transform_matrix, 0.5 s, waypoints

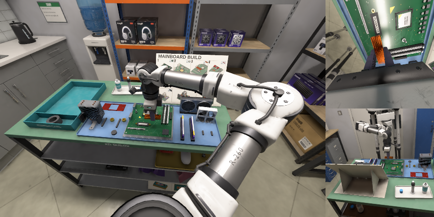R 679 -55 94, -1 -2 -100, 96 -28 0, 22. Base. Head -11 43. Camera 252 -16 540, 72 -14 -68, -20 -98 0
matrix: 0.280 0.960 -0.008 0.679 0.960 -0.280 -0.021 -0.055 -0.022 -0.002 -1.000 0.094; gripper: 0.022
base: 0.000 0.000 0.000
head: -0.197 0.747

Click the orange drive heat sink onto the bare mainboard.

matrix: 0.279 0.960 0.003 0.699 0.960 -0.279 0.000 0.000 0.001 0.003 -1.000 0.055; gripper: 0.013
